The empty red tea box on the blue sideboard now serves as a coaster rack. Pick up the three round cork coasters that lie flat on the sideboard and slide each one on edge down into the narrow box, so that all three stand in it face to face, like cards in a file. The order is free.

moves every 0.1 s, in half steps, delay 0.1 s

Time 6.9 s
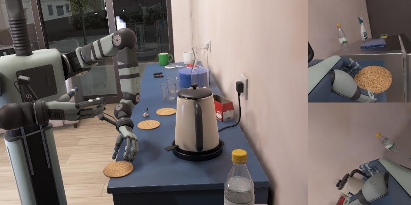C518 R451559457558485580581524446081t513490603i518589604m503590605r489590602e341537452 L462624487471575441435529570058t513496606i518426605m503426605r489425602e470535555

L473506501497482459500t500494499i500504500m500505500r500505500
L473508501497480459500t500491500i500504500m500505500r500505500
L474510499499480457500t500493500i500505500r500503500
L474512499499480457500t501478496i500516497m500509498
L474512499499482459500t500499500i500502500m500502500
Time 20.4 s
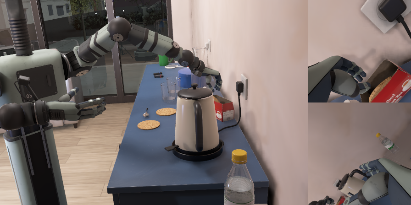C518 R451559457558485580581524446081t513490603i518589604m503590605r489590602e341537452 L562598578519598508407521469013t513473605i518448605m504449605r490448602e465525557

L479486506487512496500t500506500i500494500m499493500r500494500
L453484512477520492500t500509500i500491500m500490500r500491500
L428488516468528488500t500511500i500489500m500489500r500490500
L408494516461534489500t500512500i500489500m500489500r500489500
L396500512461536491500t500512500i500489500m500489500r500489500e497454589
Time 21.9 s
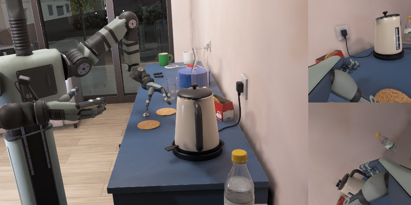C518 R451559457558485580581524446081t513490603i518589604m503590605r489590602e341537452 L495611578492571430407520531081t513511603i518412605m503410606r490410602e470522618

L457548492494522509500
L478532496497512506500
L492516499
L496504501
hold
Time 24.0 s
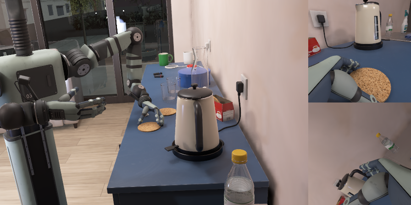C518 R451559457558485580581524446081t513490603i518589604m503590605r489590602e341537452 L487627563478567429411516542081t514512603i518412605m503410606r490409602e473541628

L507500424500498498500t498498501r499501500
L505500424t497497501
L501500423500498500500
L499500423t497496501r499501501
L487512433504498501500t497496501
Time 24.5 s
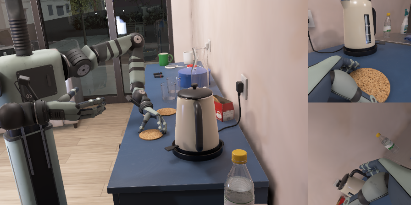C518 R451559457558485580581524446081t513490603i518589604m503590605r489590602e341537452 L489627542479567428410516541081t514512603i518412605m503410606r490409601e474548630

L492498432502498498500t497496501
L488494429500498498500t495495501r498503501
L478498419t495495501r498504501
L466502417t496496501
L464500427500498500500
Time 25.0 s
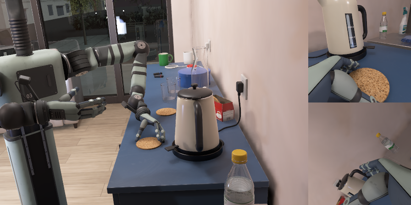C518 R451559457558485580581524446081t513490603i518589604m503590605r489590602e341537452 L486627522480567428409515539081t514511603i518412605m503410606r489409602e480556621

L459498430
L457498432
L457500434498498498500r500504501
L455500433
L452500435t498496501
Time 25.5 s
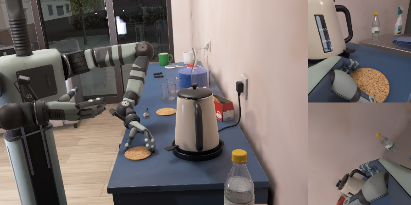C518 R451559457558485580581524446081t513490603i518589604m503590605r489590602e341537452 L476627503482567428409516538081t512511603i518412605m503410606r488409602e485554596

L452500437r501504501
L454498439500498500500
L455498443t498497501
L463498455t499497501r501504502
L471500467500498498500
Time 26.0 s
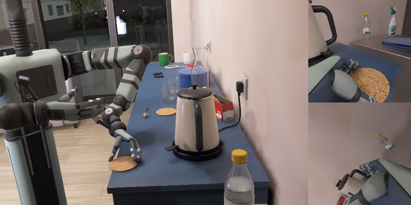C518 R451559456558485580581524446081t513490603i518589604m503590605r489590602e341537452 L464627487482567428408515537081t511510603i518412605m503410606r489410602e483555575

L479500478t500497501
L488500488
L495500495t500497501r501504501
L498500502t500497501
L503500519r500505501
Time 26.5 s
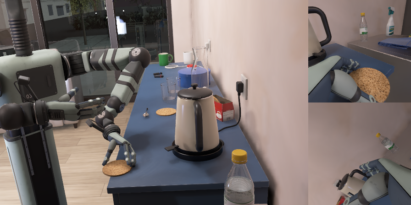C518 R451559457558485580581524446081t513490603i518589604m503590605r489590602e341537452 L461627482483567428408516536081t512511603i518412605m503410606r490410603e482556569

L506500534t500497501
L505500527
Lt500501500r499501500
Lt500502500
Lt500502499r499499499
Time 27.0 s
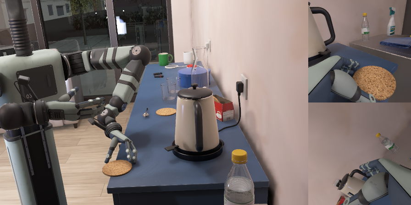C518 R451559457558485580581524446081t513490603i518589604m503590605r489590602e341537452 L462627487483567428408516536081t512509604i518412605m503410606r491413603e482555571

L498500502t500498501i500502501m500502500r499500499
L493494507501500496500t500495501i500505501m500506500r499503499
L486486512502500490500t500491501i500509501m500509500r499507500
L480484513503500482500t500489501i500510500m500510500r500509500
L478488510504500474500t500489500i500510500m500511500r500510500
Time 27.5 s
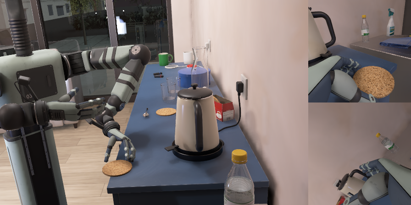C518 R451559457558485580581524446081t513490603i518589604m503590605r489590602e341537452 L460625488487569429409520536072t512503605i518420606m503417605r490418602e482554571

L481492507506500467500t500489500i500509500m500511500r500510500
L484496501508500463500t500490500i500510500m500511500r500511500
L484500499509500461500t500491500i500509500m500511500r500510500
L484506501509500461500t501491499i500503499m500503499r500505500e460502436
L484510501507500459500t500502500i500501500m500501500r500501500e459510434
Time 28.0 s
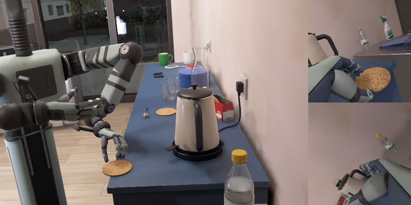C518 R451559456558485580581524446081t513490603i518589604m503590605r489590602e341537452 L456624488510574434420546539041t512488605i518434606m503433606r490433602e475549556

L482512499507500459500t500501500i500502500m500502500r500502500e464520451
L482512499509500461500t500496500i500504500m500502500e470528460
L486514500509500461500t502478496i499512498m500506499e470530462
L490512496508500463500t500498500i500500499m500502500
L493510493506500467500i500497500
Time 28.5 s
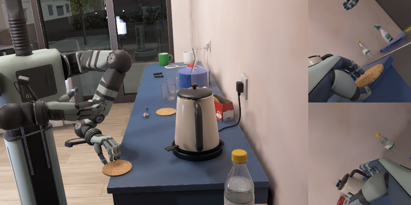C518 R451559456558485580581524446081t513490603i518589604m503590605r489590602e341537452 L453628488538570440442569544024t513476603i517442605m503437605r490436602e464553541

L499508492505500470500
L504506490506500477500m500499500
L505504493502500486500t500502500
L505504497
L504502501500500500500
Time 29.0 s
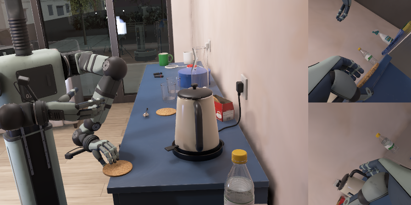C518 R451559456558485580581524446081t513490603i518589604m503590605r489590602e341537452 L453629485552563443457577547036t512484605i518436605m503436605r490436602e460558537

hold
hold
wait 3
L501498504
hold
hold
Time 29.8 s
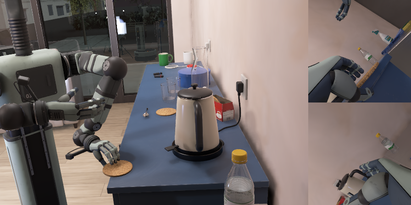C518 R451559456558485580581524446081t513490603i518589604m503590605r489590602e341537452 L454630485552564443457577547036t512485605i518436605m503436605r490436602e460558537

hold
Lt500496500i500503500m500503500r500503500
Lt500495500i500505500m500505500r500505500
Lt500495500r500505500
Lt500495500i500505500m500505500r500505500
Lt500496500i500505500m500505500r500505500
Lt500496500m500505500r500505500
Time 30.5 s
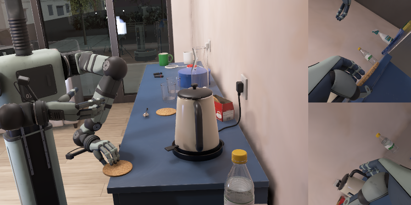C518 R451559456558485580581524446081t513490603i518589604m503590605r489590602e341537452 L454630485552564443457577547024t513479605i518442605m503442605r490442602e460558537

Lt500496500i500505500m500505500r500505500
Lt500496500i500505500m500505500r500505500
Lt500495500i500505500m500505500r500505500
Lt500495500i500505500m500500499r500505500
Lt500497500i500499500r500505500
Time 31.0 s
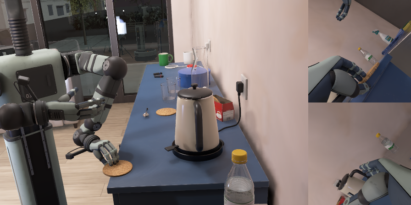C518 R450559456558485580581524446081t513490603i518589604m503590605r489590602e341537452 L454629485552564443457577547013t513473605i518449606m503447606r490450602e460558537

Lt500495498i500503499m500503499
Lt501491497i500506498m500504500r500502499
Lt501490497r500503499
Lt501489497i500506498m500504499r500504498
Lt501488496i499506498m500505498r500503499
Lt501487496
Lt501486495i499506498
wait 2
Le487494492
Le479492482
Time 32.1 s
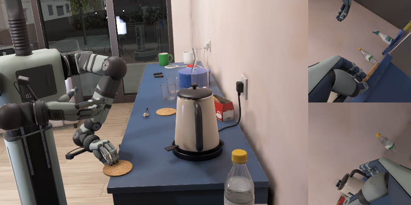C518 R450559456558485580581524446081t513490603i518589604m503590605r489590602e341537452 L454629485552563443457578546009t513471604i517451605m503448605r489451603e460558537

Le476492484
Le477496482
L502500502e480496486
L505488505e496486499
L508470510e509472508
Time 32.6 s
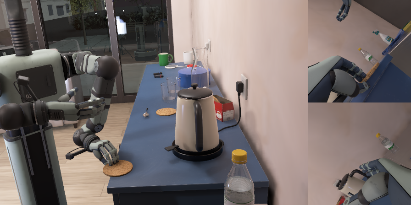C518 R450559456558485580581524446081t513490603i518589604m503590605r489590602e341537452 L454629485552563442457578546009t513471604i517451605m503448605r489451602e453556531

L524444525503502507500
L542422540504504513500t501491497i500507497m500505498r500503499
L556414550504510523500
L562418553506514534500i500508497r500503499
L552434550508512534500i500506498
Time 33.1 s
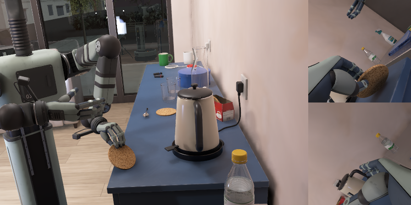C518 R451559456558485580581524446081t513490603i518589604m503590605r489590602e341537452 L462614492543569442452572550002t513467603i517452604m503453604r489454602e456534540

L543452544507510530500e457414535
L546460540505508527500r501502499e433440499
L550454541505508527500i500507498e463448524
L555452546507510532500e497448562
L560452553506510534500e503452574
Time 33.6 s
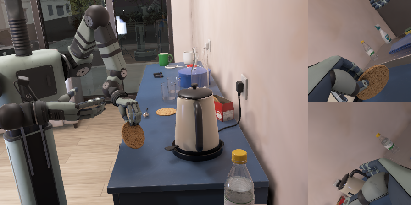C518 R450559456558485580581524446081t513490603i518589604m503590605r489590602e341537452 L475599503516581444440553560002t513467603i518452605m503453604r490455601e447510552

L565452558508508534500
L565452556508508534500
L569452557508508534500
L575452562510506536500
L582454567512504537500t499492498m501502500r500501500
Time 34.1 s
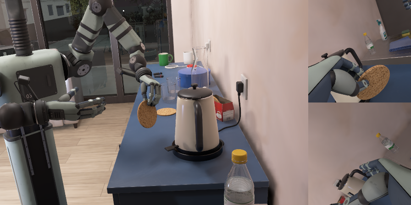C518 R451559457558485580581524446081t513490603i518589604m503590605r489590602e341537452 L491586518485585449432528567002t513467603i518452605m503453603r490455601e449501572

L585454572512502535500
L587458574513500531500
L587460574513496529500t499491496i499508497r500502499
L589466572514490525500
L589470572517486521500
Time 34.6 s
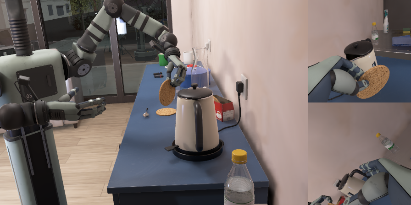C518 R451559457558485580581524446081t513490603i518589604m503590605r489590602e341537452 L514574538458581459428498569002t513467604i518453605m504453604r490455602e461505589

L589474572518482515500
L591478573519478509500
L591484575522470502500
L589490572523464494500
L580498565526460488500
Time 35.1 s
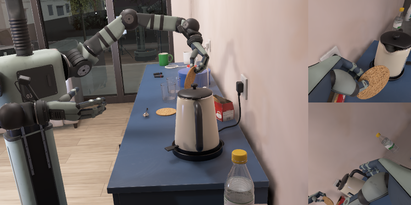C518 R451559457558485580581524446081t513490603i518589604m503590605r489590602e341537452 L539569558455582464417478552002t513468603i517453605m504454604r490455601e473520602

L573504557527456482500
L563510547530456477500
L552516540531456475500
L543520532529458475500t500490498i500507498m500503499
L536522527529458473500
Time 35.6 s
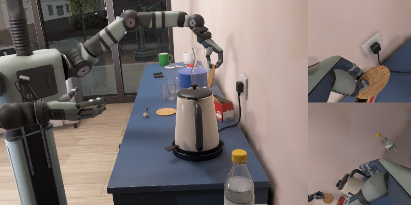C518 R451559457558485580581524446081t513490603i518589604m503590605r489590602e341537452 L559572574481594473402483509002t513468603i517453605m504454604r490455601e473519593

L527520521527462474500
L516518515524468478500t500489496i499508497m500504499
L508516510517478485500
L505514505510488490500
L501508504505494495500
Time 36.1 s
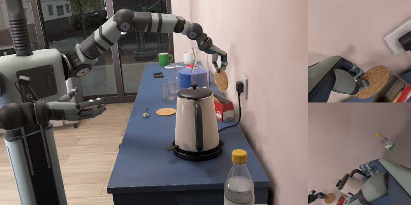C518 R451559456558485580581524446081t513490603i518589604m503590605r489590602e341537452 L567578579506599491403504477002t513468604i517453605m504454605r490455601e469519574

hold
hold
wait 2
L498498500
L498502500
L496510501502500500500
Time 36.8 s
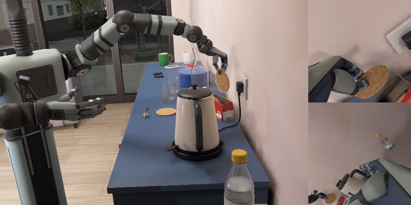C518 R451559457558485580581524446081t513490603i518589604m503590605r489590602e341537452 L568579579508599494404506474002t513468604i517453605m504454605r490455601e469519572

L495522503506500501500
L493536503514500500500
L494548501514500500500
L496556501508500499500
L496560501
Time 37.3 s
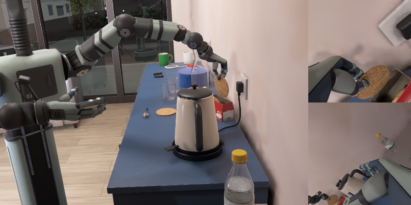C518 R451559457558485580581524446081t513490603i518589604m503590605r489590602e341537452 L568587580507600502404507475002t513468604i517453605m504454605r490455601e470523568

L496560501
L496556501
L494550501
L494540499
L494524501
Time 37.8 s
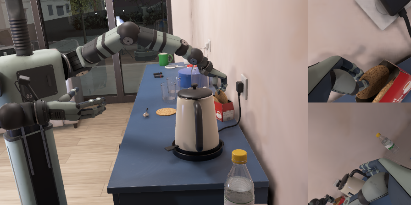C518 R451559457558485580581524446081t513490603i518589604m503590605r489590602e341537452 L567603580508600503404508475002t513468604i517453605m504454605r490455601e473531565

L496512501m500504497r500501500
L496504499
hold
hold
hold
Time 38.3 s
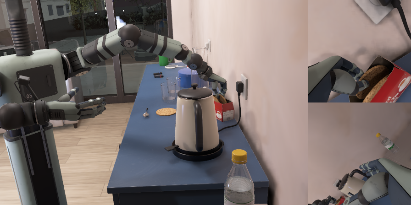C518 R451559457558485580581524446081t513490603i518589604m503590605r489590602e341537452 L567607580508600503404508475002t513468604i517453605m504454604r490456602e474533565

hold
hold
L496498501
hold
L496498499
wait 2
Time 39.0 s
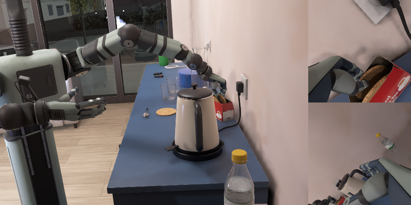C518 R451559457558485580581524446081t513490603i518589604m503590605r489590602e341537452 L567607580508600503404508475002t513468604i517453605m504454604r490456602e474532564

hold
L496502501
L494506499
L498498502
L498496502
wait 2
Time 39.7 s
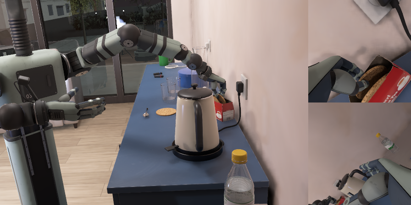C518 R451559457558485580581524446081t513490603i518589604m503590605r489590602e341537452 L566607580508600503404508475002t513468604i517453605m504455604r490456602e474532564

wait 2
L496498499m500503499
L498498500t500495499i500504499m500501500
L500498500t500501500i500499500m500500499r500499500
L500496502m500500499
L500494502i500499500m500499500
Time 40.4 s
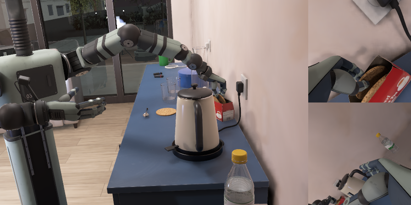C518 R451559457558485580581524446081t513490603i518589604m503590605r489590602e341537452 L566607579508600503404508475004t513470605i517453605m504454604r490455602e474532564

L498490502t500500499i500499500r500498500
L496484501t500501500i500498500m500498500r500498500
L494478499t500503500i500497500m500497500r500497500
L494472499i500498500
L494468499i500498500m500498501r500495500
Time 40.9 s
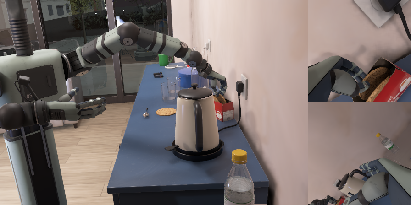C518 R451559457558485580581524446081t513490603i518589604m503590605r489590602e341537452 L566604579508600502404508475008t513471604i517450605m504451604r490452602e473530565

L496468499m500498501
L498472502t500501500m500498501
L498478502
L498486500
hold
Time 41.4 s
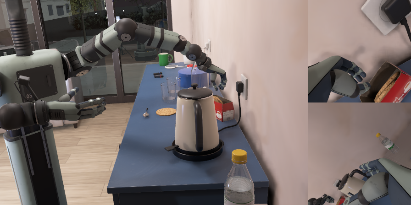C518 R451559457558485580581524446081t513490603i518589604m503590605r489590602e341537452 L566597579508600503404508475012t513473604i517448605m504449605r490448602e471527565

hold
Lm500499500
L496496501t500502500i500498500m500497500r500498501
L491486503493498503500t500506500i500494500m500494500r500494501
L483474505485498505500t500509500i500491500m500491500r500491500
L461464514472498509500t500511500i500489500m500490500r500490500
L438462520459496511500t500511500i500489500m500489500r500489500
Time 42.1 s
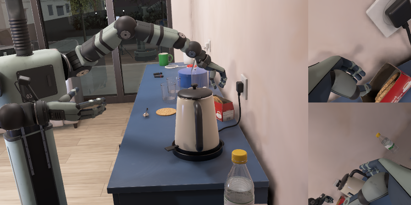C518 R451559456558485580581524446081t513490603i518589604m503590605r489590602e341537452 L565594579506600497404505474022t512478604i517443605m504443605r490443602e470523568

L414468528453498514500t500512500i500489500m500489500r500488500
L399478533453500516500t500512500i500489500m500489500r500488500
L393492540459504513500t500512500i500488500m500489500r500488500e465450575
L393504544468508511500t500512500i500488500m500488500r500489500
L396518547481512507500t500512500i500489500m500488500r500490500
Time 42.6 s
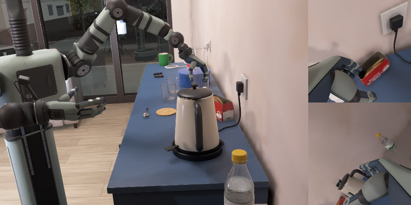C518 R451559457558485580581524446081t513490603i518589604m503590605r489590602e341537452 L542587586494591459404483476057t512495604i517426605m503426605r490425602e461506587

L402530552491518503500t500511499i500490499m500489500r500491500e491492527
L411542558505524497500t500508499i500493499m500492500r500493500e507506507
L423554560518528491500r500495500
L439560556529532487500
L457564551537532484500
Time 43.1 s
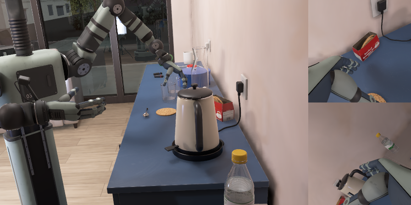C518 R451559457558485580581524446081t513490603i518589604m503590605r489590602e341537452 L517597600487590459402483494081t512510603i518411604m503411605r490411603e459504595

L470566545542532481500
L479566537542530481500
L487562528538526482500
L493554519531522485500e528530503
L496540513520514491500e518522511
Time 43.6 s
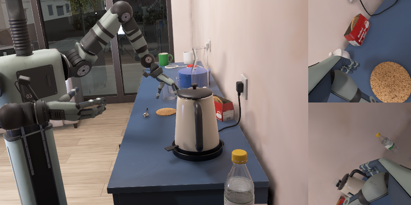C518 R451559457558485580581524446081t513490603i518589604m503590605r489590602e341537452 L510616612496600496402497518081t512511603i518411604m503411605r489410603e467511593

L497528508509506495500e515518509
L498514502
hold
L496498499
hold
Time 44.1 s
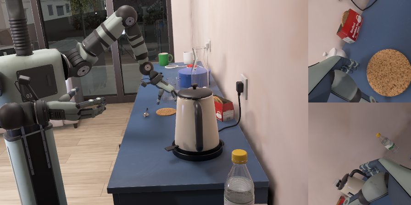C518 R451559457558485580581524446081t513490603i518589604m503590605r489590602e341537452 L510623614501600506403500524081t512511603i518411604m503411605r489410603e470515595

hold
L496508499
L494520497
L494524497
L494522499
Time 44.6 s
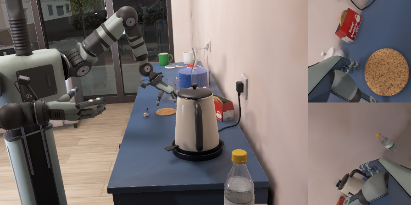C518 R451559457558485580581524446081t513490603i518589604m503590605r489590602e341537452 L509625614501600505403500524081t512511603i518411604m503411605r489410603e471517596

L494514497
L495504495
L494500489
L495500485
L493500481500502500500
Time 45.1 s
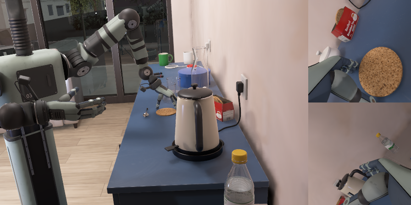C518 R451559457558485580581524446081t513490603i518589604m503590605r489590602e341537452 L509628612501600505403500524081t512511603i518411604m503410605r489410603e472519596

L492500474500504500500
L489500456500510500500
L486500439500516500500
L484500428500520502500
L483500424500520502500
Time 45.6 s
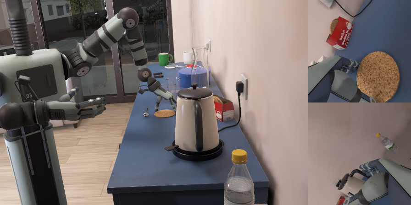C518 R451559457558485580581524446081t513490603i518589604m503590605r489590602e341537452 L507628602502600505405500531081t512511603i517411604m503410605r489410603e472517591

L483502422500520500500m501501501
L485502422500520500500
L485500424500520502500
L485502424500520502500
L485502424500520502500
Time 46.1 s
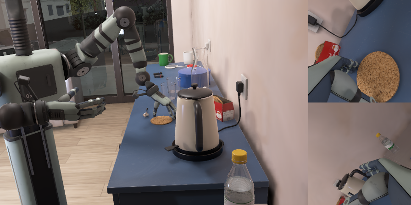C518 R451559457558485580581524446081t513490603i518589604m503590605r489590602e341537452 L503628581503600505412500547081t512511603i517411604m503410605r489410603e469516579

L483502422500520502500t501499501
L483502422500520502500m502502501
L483502422500520502500m502502500
L483502424500520502500t501498501
L481502424500520502500m502501500
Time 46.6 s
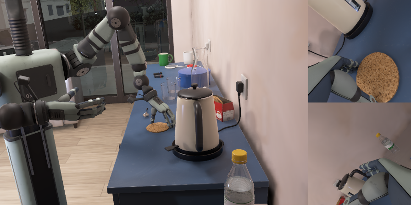C518 R451559457558485580581524446081t513490603i518589604m503590605r489590602e341537452 L500628560504600505422500563081t513511603i517411604m503411606r489410603e464515566

L481500424500520502500
L480500426500520502500
L480502426500520500500m501499501
L480502426500520500500
L479500425500520502500
